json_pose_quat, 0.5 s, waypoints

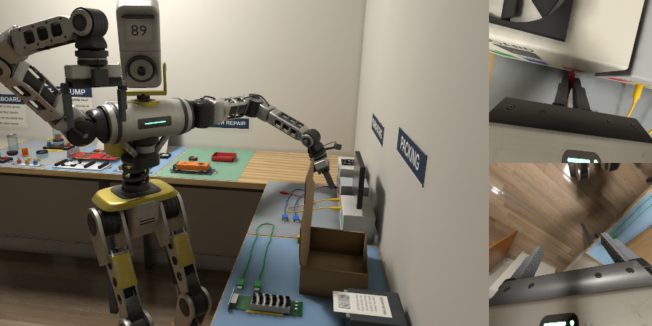R 369 -284 428, 0 0 -100, 0 100 0, 110. L 307 667 55, 34 28 -90, 65 -76 0, 10. Base. Camera 1325 -649 596, -74 62 -27, 64 77 1
{"right": {"position": [0.369, -0.284, 0.428], "rotation": [0.000, 0.001, 1.000, 0.000], "gripper": 0.110}, "left": {"position": [0.307, 0.667, 0.055], "rotation": [0.077, -0.915, -0.335, -0.212], "gripper": 0.010}, "base": [0.000, 0.000, 0.000]}

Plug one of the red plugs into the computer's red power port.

{"left": {"position": [0.320, 0.677, 0.053], "rotation": [0.081, -0.915, -0.330, -0.219], "gripper": 0.000}}
